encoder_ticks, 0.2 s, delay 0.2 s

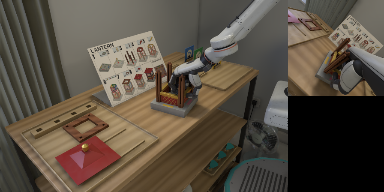R joints -36 6 133 -81 27 94, 511 237 72, 5 -2 -100, 100 0 5, 8, tips 24 45 154, 25 87 157, 9 63 97, -14 58 86, -31 56 78. Torso joints 474. Base. Camera 130 1059 585, 51 -70 -49, -82 -56 -6
1641,2120,3561,1124,2361,3121,8,24,45,154,25,87,157,9,63,97,-14,58,86,-31,56,78,474,0,0,2048

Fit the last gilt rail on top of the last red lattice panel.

1643,2060,3545,1266,2388,2953,8,24,46,154,24,88,157,8,62,105,-14,57,94,-30,55,84,474,0,0,2048
